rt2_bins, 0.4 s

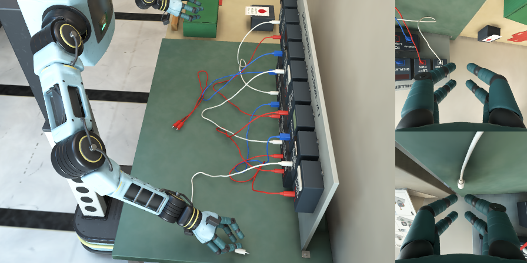R 531 -484 61, 83 -15 -53, 17 98 0, 11, tips 18 -14 131, 19 14 131, -19 14 131, -19 -14 131. L 356 421 228, 87 31 -38, -34 94 1, 18, tips 18 18 131, 19 -17 131, -19 -17 131, -19 17 131. Base. Camera 465 -967 1112, -5 64 -76, 100 8 0

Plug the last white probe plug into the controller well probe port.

0 130 128 109 128 128 128 230 128 128 128 128 128 128 128 128 128 128 128 128 128 128 128 128 128 128 211 128 128 128 128 128 128 128 128 128 128 128 128 128 128 128
